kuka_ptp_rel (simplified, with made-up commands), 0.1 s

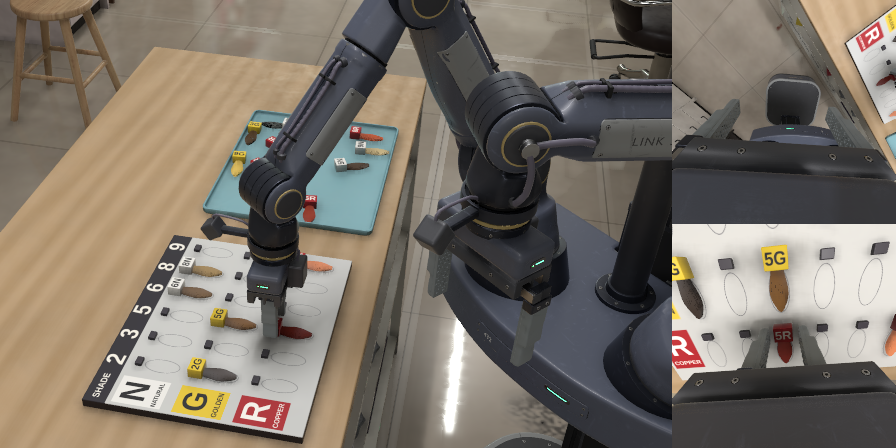R joints -16 31 -26 107 -10 43 48, 440 -255 878, -1 0 -100, -73 -68 0, 36. L joints -32 19 -5 78 -16 92 28, 432 109 1153, 0 0 -100, 0 -100 0, 110. Torso joints 493. Camera 952 540 1748, -49 -63 -59, -80 59 3

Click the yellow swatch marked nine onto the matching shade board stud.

R: PTP_REL {A1 -0.50, A2 -1.24, A3 -0.67, A4 0.50, A5 -0.32, A6 0.28, A7 0.78}
